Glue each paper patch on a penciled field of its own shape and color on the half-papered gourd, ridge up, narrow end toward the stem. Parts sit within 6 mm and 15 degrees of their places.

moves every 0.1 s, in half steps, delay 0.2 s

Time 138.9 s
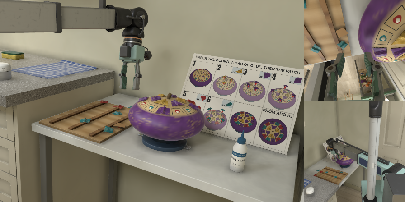C517 R485562494499594465589485458043e467511499

R485588519471450525500
R491572502479466517500
R496546493489482512500
hold
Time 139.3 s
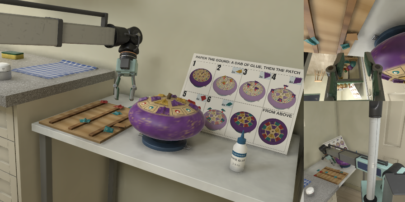C517 R482576501499585447600497493043e465527513

hold
R500502500
hold
hold
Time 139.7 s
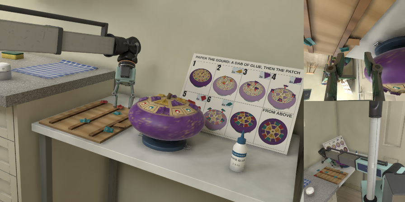C517 R481580500499583444600500498043e465531513

R493504496500486494500
R484510490499468487500
R475514485495444480500
R472516482490426475500
R472516482484410473500
